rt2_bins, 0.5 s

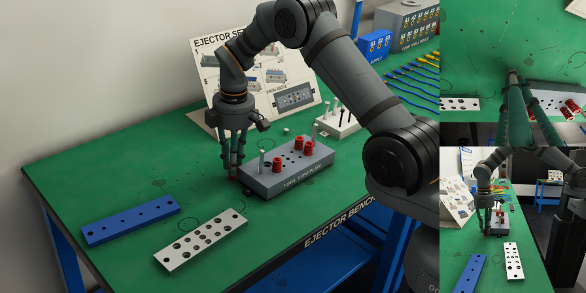R 70 -589 36, -1 0 -100, -61 -79 0, 21. Base. Camera 681 104 722, -52 -64 -56, -78 63 0

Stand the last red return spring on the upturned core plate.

0 128 128 137 128 128 128 231 128 128 128
